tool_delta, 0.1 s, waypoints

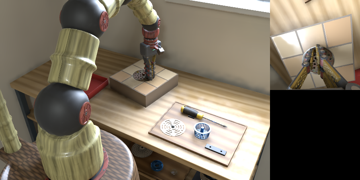R 51 759 1208, -1 100 0, -83 -1 -56, 7. Base. Camera 849, -2 57 82, 100 3 0

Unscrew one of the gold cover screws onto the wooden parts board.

R497501500500500412499 B501501500
